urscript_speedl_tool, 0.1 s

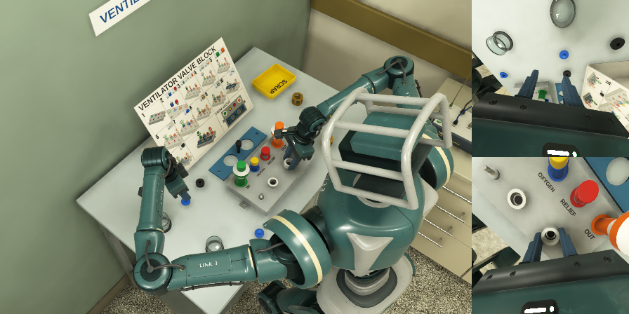R 173 1234 848, -24 97 -9, -35 0 94, 33. L -166 1150 688, 22 97 12, -49 0 87, 47. Base. Camera 1299, 0 82 58, 100 1 0

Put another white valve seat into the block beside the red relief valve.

speedl(in_tool([-0.008, 0.000, 0.019, 0.00, 0.00, 0.00]), a=5) # right
rq_move(187) # right
speedl(in_tool([0.000, 0.000, 0.000, 0.00, 0.00, 0.00]), a=5) # left
rq_move(147) # left
set_base([0.000, 0.000, 0.00])
